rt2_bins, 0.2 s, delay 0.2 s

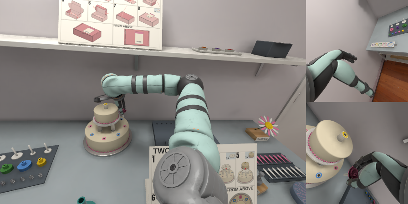R 424 -544 247, -18 -10 -98, 52 -86 0, 30, tips 13 16 105, 20 58 106, 5 59 105. L 408 365 507, 0 0 -100, -100 0 0, 81, tips 13 10 103, 18 -89 104, 3 -90 105. Base. Head -66 27. Camera 76 -84 616, 32 -81 -48, -91 -41 8

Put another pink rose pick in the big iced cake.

0 156 152 134 128 128 128 207 128 128 128 128 128 128 128 128 128 129 128 128 128 128 128 0 128 128 128 128 128 128 128 128 128 128 128 128 128 128
